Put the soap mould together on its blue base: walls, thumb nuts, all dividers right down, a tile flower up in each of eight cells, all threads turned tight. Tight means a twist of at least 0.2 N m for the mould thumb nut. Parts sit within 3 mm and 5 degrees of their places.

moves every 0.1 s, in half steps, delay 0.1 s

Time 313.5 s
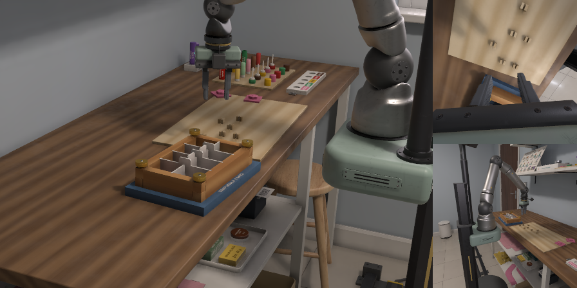C521 R507628669500600500598500518042e570511641

R532500615500460500500e495502538
R532500615500460500500
R531500614501460499500
R532500615501460499500
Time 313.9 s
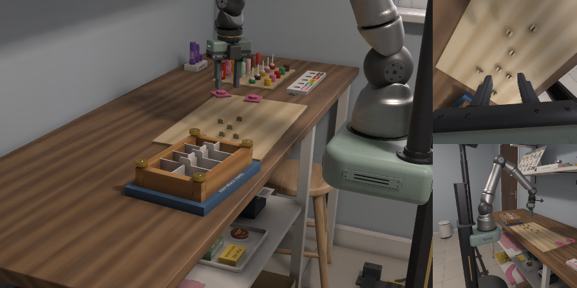C521 R515628695501600500589500547042e568512651

R534500614500460500500
R532500615501460501500
R532500615501460501500
R534500614500460500500
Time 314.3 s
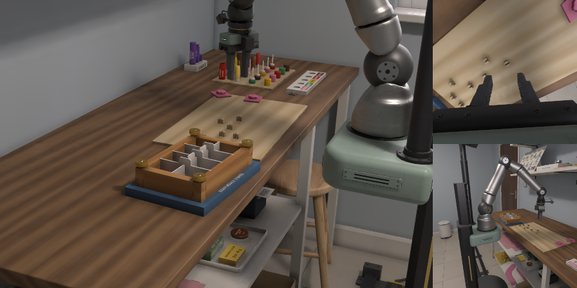C521 R522628721500600500570500571042e566515663

R532500615500460500500
R532500615501460499500
R532502615501460499500
R532510613500460500500
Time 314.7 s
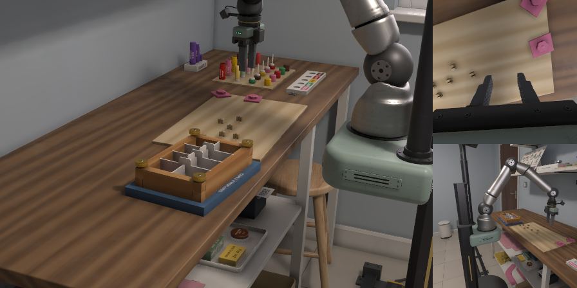C521 R530628747501600500545500589042e564521679

R531530603501464501500
R525550587501470501500
R514564553500482500500e483544552
R506568521500492500500
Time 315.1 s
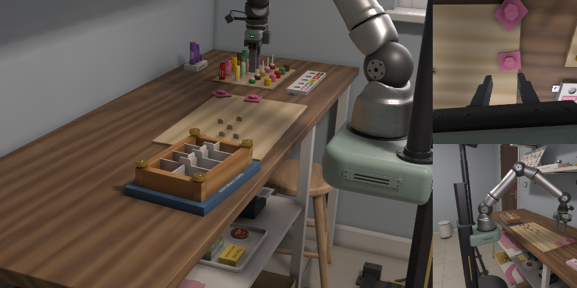C521 R535638765500600499524501597042e563530694

R500554503
R500536500
R499518499
hold
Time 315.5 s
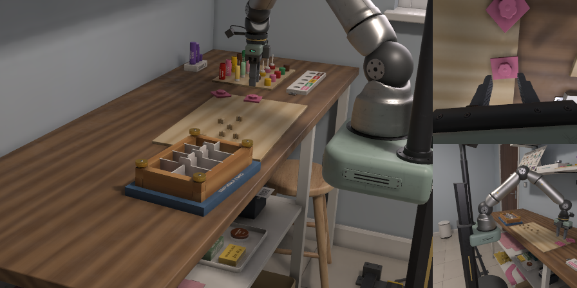C521 R535647766500600500523500597042e561534698

hold
hold
R500524500
R501546501
R500546503
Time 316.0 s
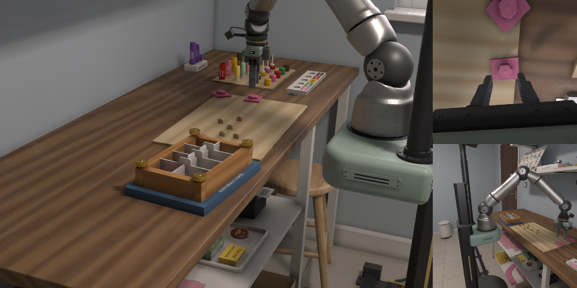C521 R535651766500600500523500597042e559537700

R501534501501500501500
R500518500
R500508500
hold
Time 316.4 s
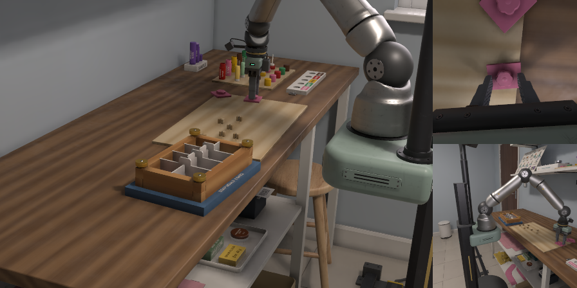C521 R535657766500600500523500597042e559539701

hold
R500500500500500500460
R500500500500500500460
R500500500500500500460
hold
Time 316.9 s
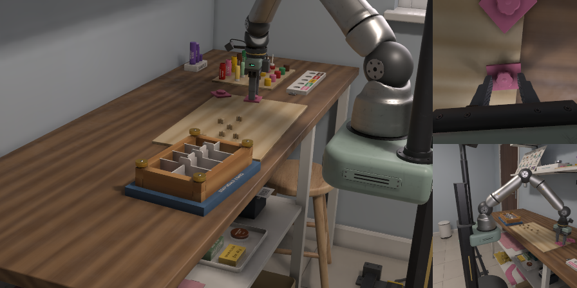C521 R535657766500600500523500597028e559539702

R500500500500500500472
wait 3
R500472500
R500442500
R499414499
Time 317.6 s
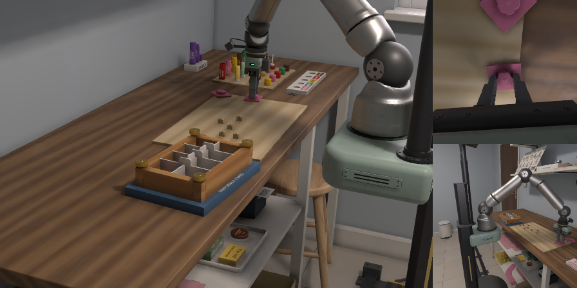C521 R535653766500600500523500597027e560536699

R499398493
R495400469500492500500
R490418437499482499500
R485452409500476497500
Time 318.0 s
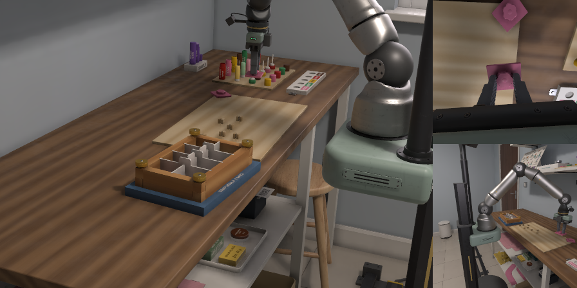C521 R535632761500600501519499598027e566524688

R483482389500472500500
R482496382500470500500
R482498382499468499500e519468435
R482500382499468499500
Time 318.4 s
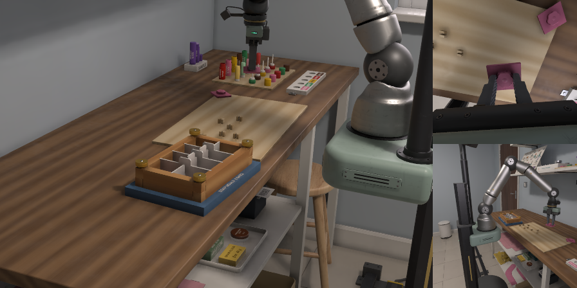C521 R531627737500600501497499600027e571515673

R482500382499470499500
R482500382499468499500
R482502382499468501500
R482500382499470501500
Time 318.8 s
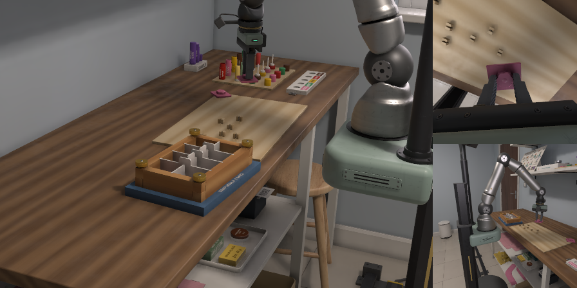C521 R527628710501600501472499596027e577509662

R482500382499470499500
R479500382499468499500
R482500382500468500500
R482500382499470501500
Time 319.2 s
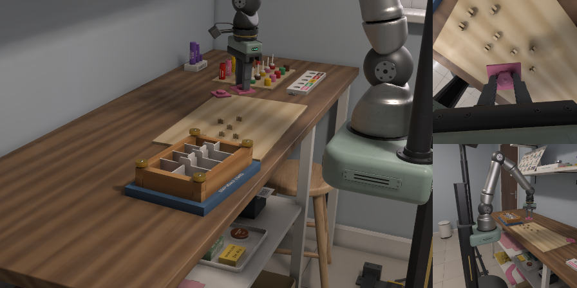C521 R522628684501600501450500587027e582507653

R482502382497470500500
R480500383499468499500
R482500382500468500500
R482500382499468501500
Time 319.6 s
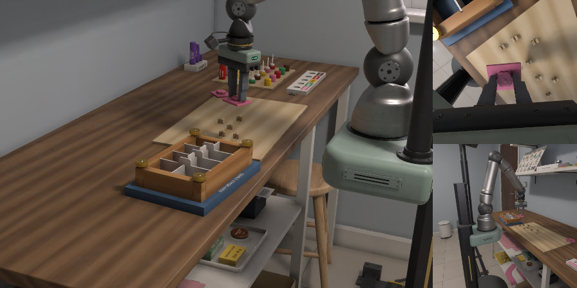C521 R518628657501600501430500572027e582506647

R482502382499470501500
R482504385499470499500
R483508392499472499500
R488522418500478500500
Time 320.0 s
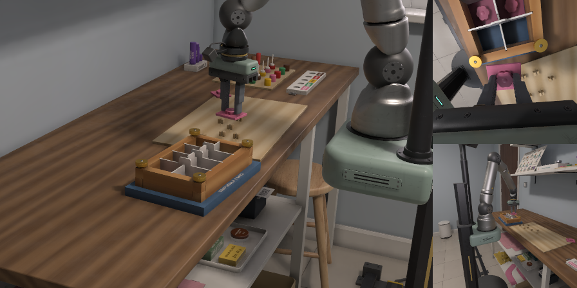C521 R514628631501600501416500554027e577508642

R492534445499484501500
R495538472
R497532491
R500518500500500500500
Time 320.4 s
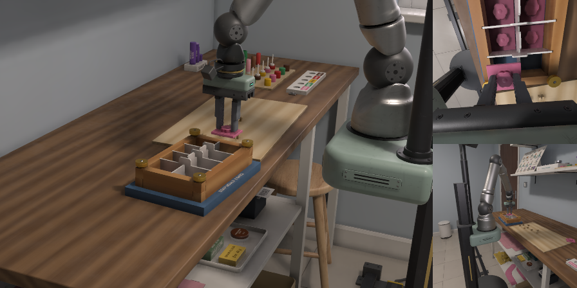C521 R513636620500600500411500545027e570511639

hold
hold
hold
R500504503
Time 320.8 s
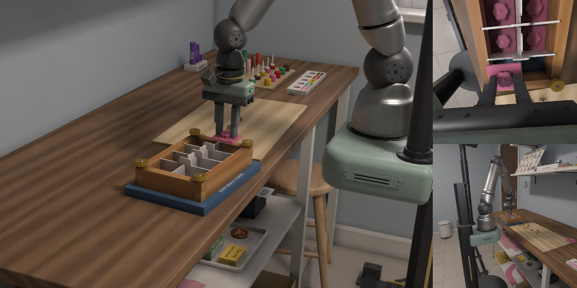C521 R513637621500600500411500545027e570511639

R500510503
R500512503
R500514500
R500516500
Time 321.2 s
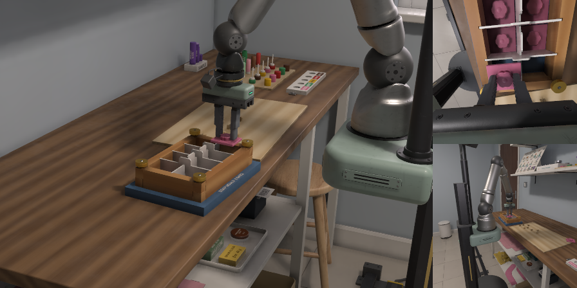C521 R513640621500600500411500545027e568512639

R500516500
R500516500
R500516500
R500522500
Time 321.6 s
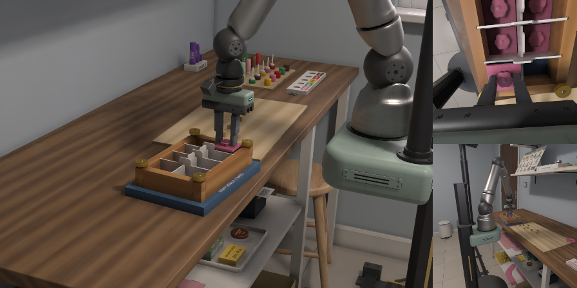C521 R513643621500600500411500545027e565513639

R500526500
R500530500
R500532500
R500530500
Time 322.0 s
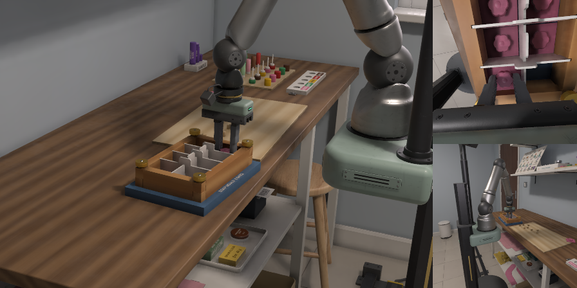C521 R513650621500600500411500545027e560516638

R500524500
R500518500
R500512500
R500508500e496502490
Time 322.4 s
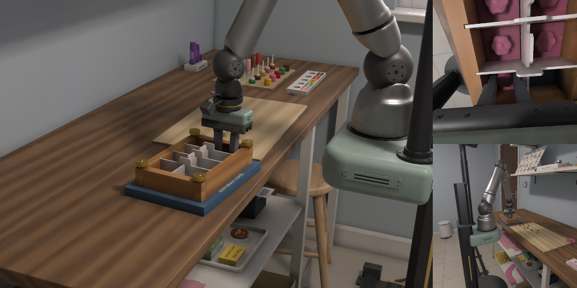C521 R513654621500600500411500545027e557518637

hold
R500502500
hold
hold
R500502500500500500510
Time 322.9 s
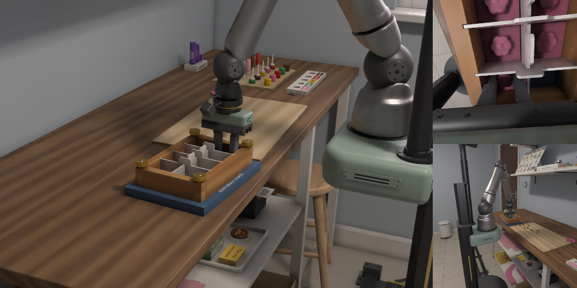C521 R513655621500600500411500545027e556518636

R500502500500500500503
hold
hold
hold
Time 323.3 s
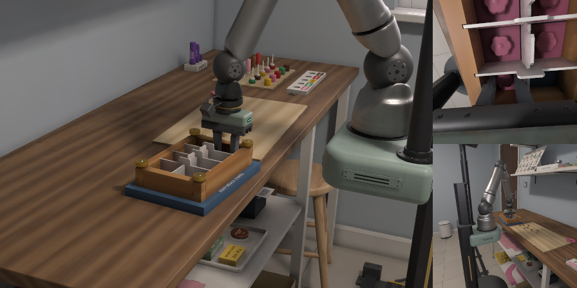C521 R513655621500600500411500545030e556518636

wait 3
R500474500
R500444500
R501416501
R498402510
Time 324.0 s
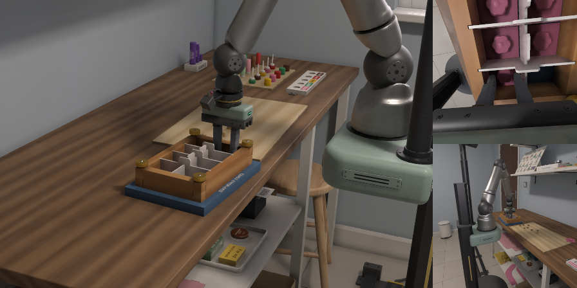C521 R513644621500600500411500545030e565513638

R497416547500506500500
R498446585500510500500
R498474609501514499500
R498492617501516499512
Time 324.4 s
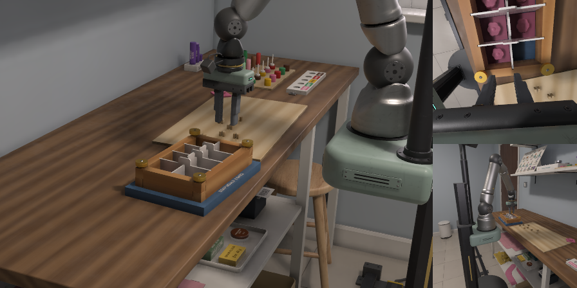C521 R512631634500600500413500550030e576508644

R497500619500514500500
R497500619500514500500
R497500619500516500500
R497502619500516500500
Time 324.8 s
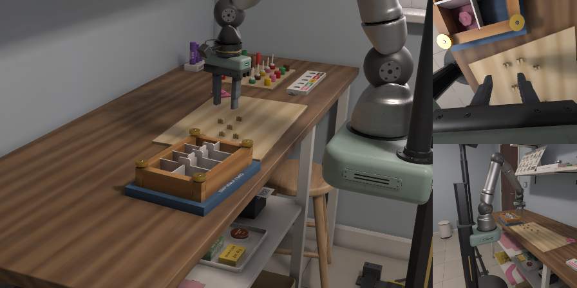C521 R512630661500600500420500560042e576509652

R497500619500514500500
R498500617501514499500
R498500617503514500500
R497500619501514501500
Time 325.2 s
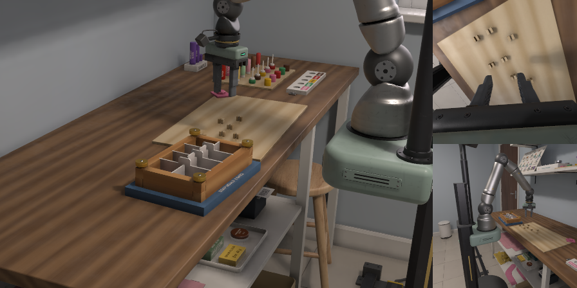C521 R511630687501600500427501568042e572511661

R497500619500516500500
R497500616500516500500
R498500617501514501500e473526545
R497498619501514501500
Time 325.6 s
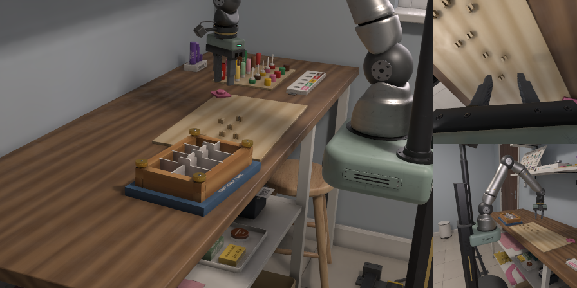C521 R511630717500600500437500577042e566517671

R495500617501514499500
R498500617501516499500
R498500617501516501500
R497500619501514501500
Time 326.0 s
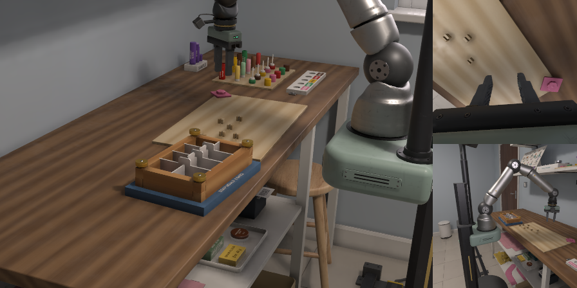C521 R510630740501600500445500584042e561525684

R497500619500514500500
R497504616500514500500
R499522606501514501500
R498542588501512501500
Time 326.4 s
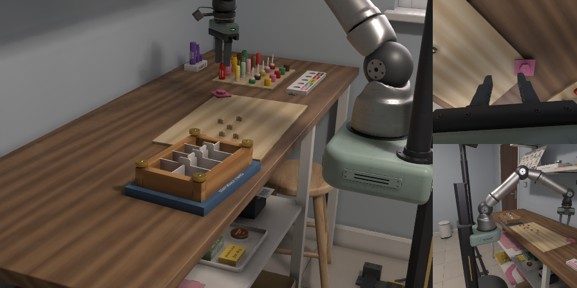C521 R510631766501600500454501589042e557539700

R497558549
R500566514
R499554499
R500536500
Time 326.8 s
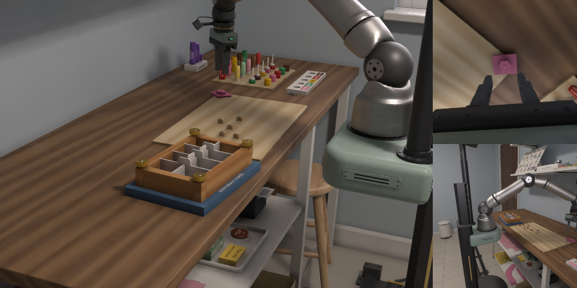C521 R510644775500600500458500591042e554549706

R500516500
hold
hold
R500500500
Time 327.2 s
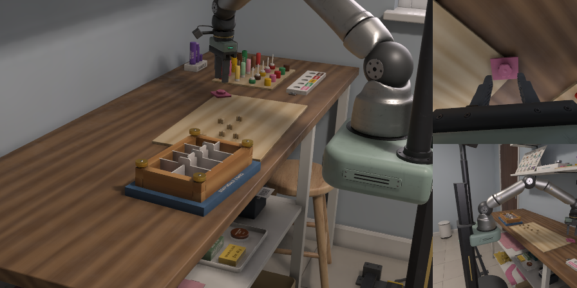C521 R510647775500600500458500591042e554549707

R500504500
R500526500500502500500
R499546501
R499546501
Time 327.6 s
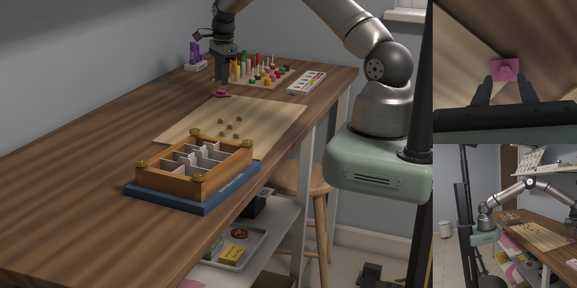C521 R510652776500600500459500591042e553552708

R500532500
R500518500
R500510500
hold
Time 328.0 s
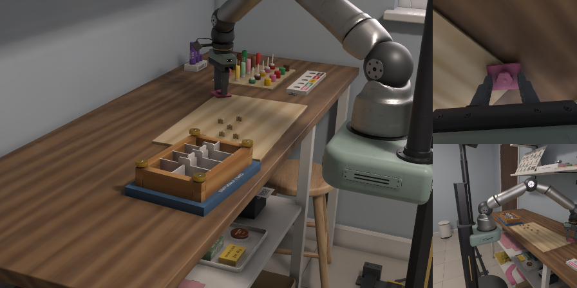C521 R509657776500600500459500591042e552555709

hold
R500498500500500500460
R500498500500500500460
R500500500500500500472
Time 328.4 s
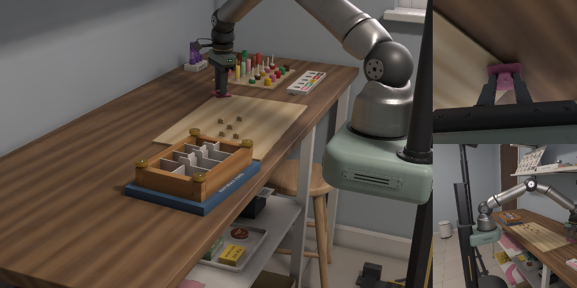C521 R510657776500600500459500591027e552555709

hold
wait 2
R500474500
R500446497
R500418489e506456472
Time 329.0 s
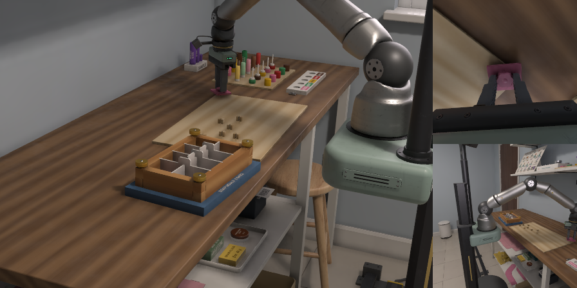C521 R510651775500600500459500591027e554551708

R498402477500498500500
R494408448500492500500
R495428419500488500500
R491452398499486499500
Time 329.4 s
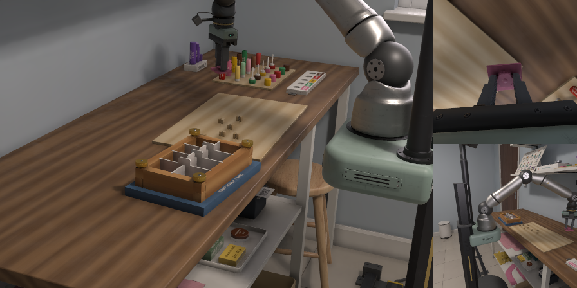C521 R509632764499600501454499589027e557536696

R492470389500486497500
R492484387499486499500
R492492384500484500500
R492498384500484500500
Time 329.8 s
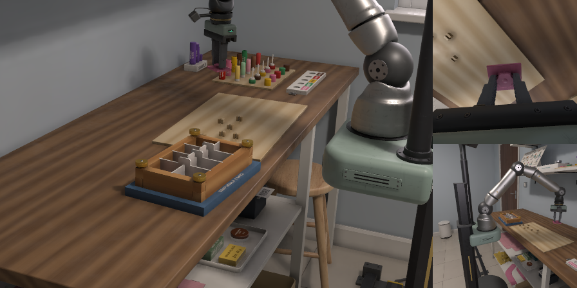C521 R507628739500600501444499583027e561524682

R490500382499484499500
R492500384499486499500
R492500384500486500500
R492500384500484500500
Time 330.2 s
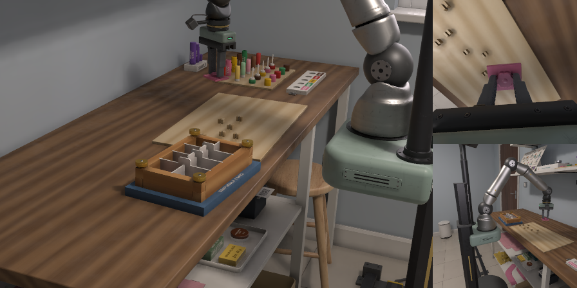C521 R505628713500600501435499576027e565517669

R492500384499484499500
R490500385497484500500
R492500384499484501500
R492500384500486500500
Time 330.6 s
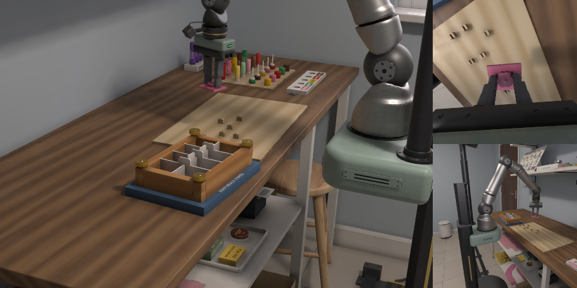C521 R503628687500600501426499567027e568513660

R492500384499486499500
R490502382499484499500
R490500385500484500500
R490500385500484500500e500498459
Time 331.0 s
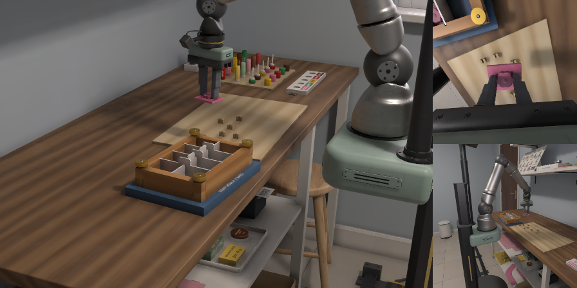C521 R501628661500600501418500558027e569511651

R492502384500486500500
R492504387500486500500
R492508395497486500500
R494524418497488500500
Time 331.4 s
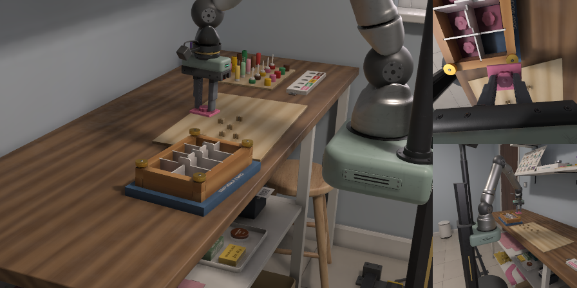C521 R499629636500600501412500548027e567512643

R496536443500492500500
R496536473
R499528493
R500516500
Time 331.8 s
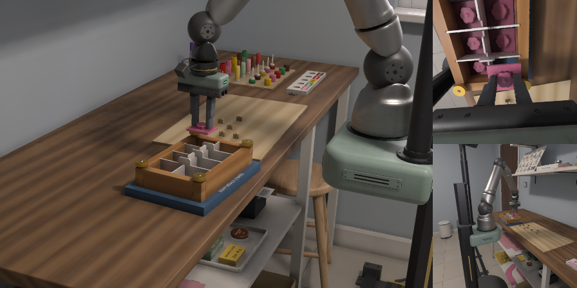C521 R498636628500600501411500545027e562515640

R500506500
hold
hold
R500504500
R500510500
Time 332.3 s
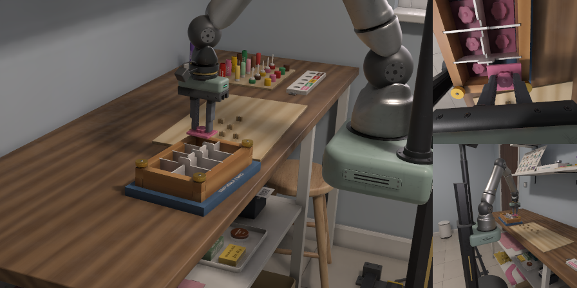C521 R498637628500600501411500545027e561515640

R500512500
R501514501
R501516501
R500516500
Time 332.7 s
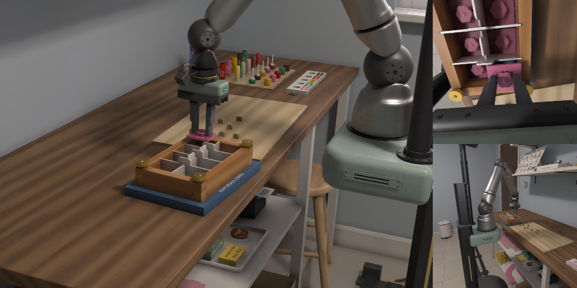C521 R498640628500600501411500545027e559516640

R500516500
R500516500
R500522500
R500528500
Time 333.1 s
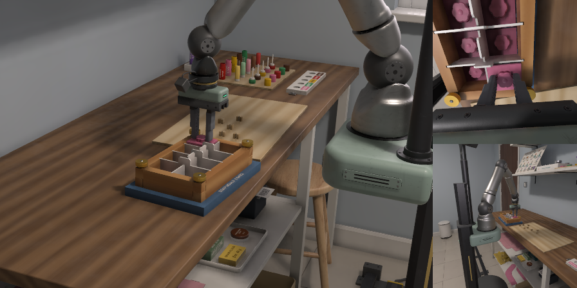C521 R498644628500600501411500545027e556518640

R500530500
R500530500
R500528500
R500526500
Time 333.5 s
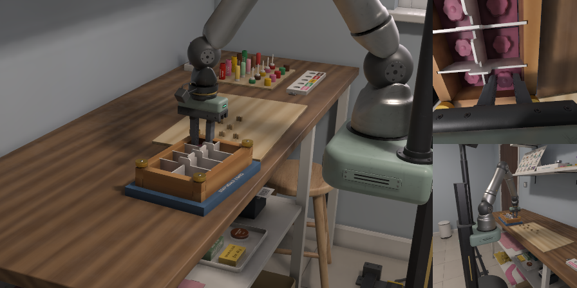C521 R498651628500600501411500545027e552521639

R500518500
R500512500
R500508500
R500506500
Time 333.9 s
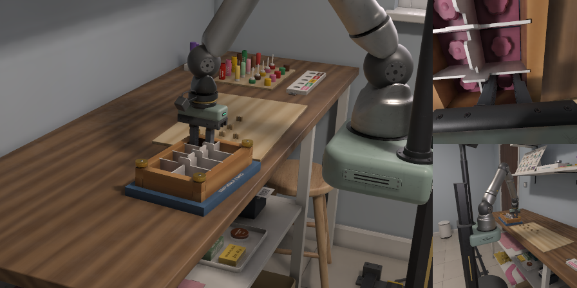C521 R498655628500600501411500545027e550523639

hold
hold
R500504500500500500510
R500504500500500500503
hold
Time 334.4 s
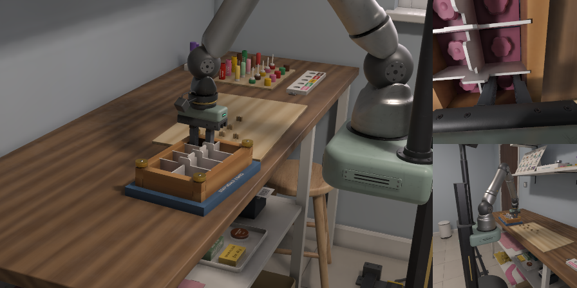C521 R498655628500600501411500545034e550523639

hold
hold
hold
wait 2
R500478500
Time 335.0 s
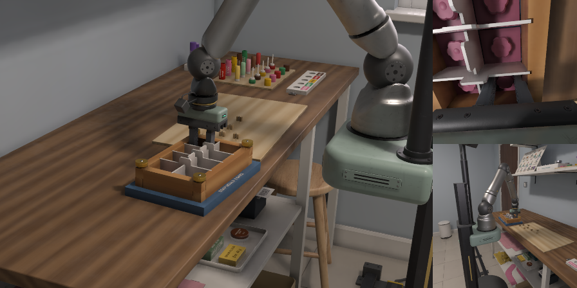C521 R498655628500600501411500545030e550523639

R500452500
R501428499
R500410497500500500540
R502400493500500500540
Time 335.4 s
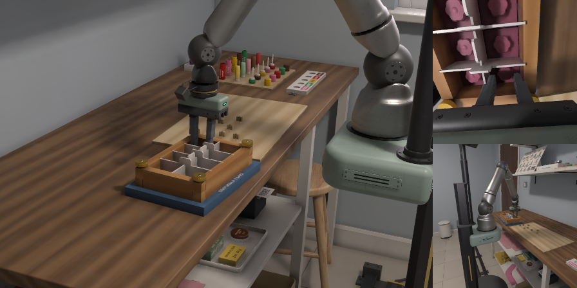C521 R498643628500600501411500545035e560516641

R506398486499500499540
R511406476499500499530
R515418464
R520450451
